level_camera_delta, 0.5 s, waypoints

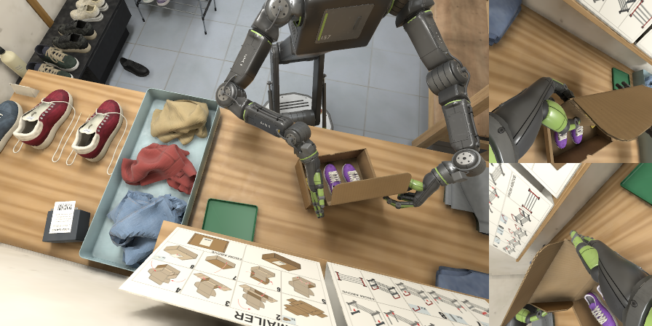R 289 840 214, 91 16 -37, -40 51 -76, 28, tips 55 104 74, 26 141 100, 4 154 102, -18 145 97, -39 124 84. L 453 871 219, -85 47 25, -5 -53 85, 33, tips 13 -20 124, 23 -66 125, 6 -69 125, -10 -40 65, -21 -39 59. Base. Camera 1078, -1 94 34, 100 1 0

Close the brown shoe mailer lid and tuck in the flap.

R503501501500500498501t500499501i500503496m500500500r500500500l497495505 L495502492500500500480t502487498i499508498m500509498r500499496l501499497 B500500500
